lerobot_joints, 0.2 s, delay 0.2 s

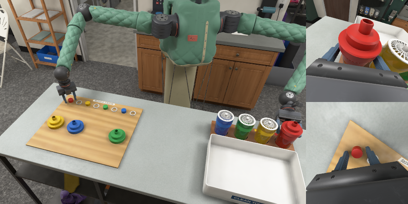R joints 78 118 -101 104 -90 67 -34, 292 -892 24, 0 0 -100, -33 94 0, 52. L joints 90 61 -112 111 -7 -25 -83, 858 275 117, 85 -39 -34, -42 -91 0, 92. Torso joints 740. Base. Camera 1441 -554 987, -73 14 -67, 18 98 1
{"right_j1.pos": 78.0, "right_j2.pos": 118.1, "right_j3.pos": -101.5, "right_j4.pos": 103.8, "right_j5.pos": -89.6, "right_j6.pos": 67.1, "right_j7.pos": -34.3, "right_grip.pos": 47, "left_j1.pos": 89.6, "left_j2.pos": 61.4, "left_j3.pos": -112.2, "left_j4.pos": 111.5, "left_j5.pos": -6.6, "left_j6.pos": -25.3, "left_j7.pos": -82.7, "left_grip.pos": 83, "t1.pos": 740.1, "forward.pos": 0.0, "left.pos": 0.0, "turn_left.pos": 0.0}

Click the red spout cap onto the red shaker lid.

{"right_j1.pos": 77.9, "right_j2.pos": 118.0, "right_j3.pos": -101.4, "right_j4.pos": 103.8, "right_j5.pos": -89.5, "right_j6.pos": 67.2, "right_j7.pos": -34.3, "right_grip.pos": 11, "left_j1.pos": 89.6, "left_j2.pos": 61.4, "left_j3.pos": -112.3, "left_j4.pos": 111.5, "left_j5.pos": -6.6, "left_j6.pos": -25.3, "left_j7.pos": -82.7, "left_grip.pos": 83, "t1.pos": 740.1, "forward.pos": 0.0, "left.pos": 0.1, "turn_left.pos": 0.0}
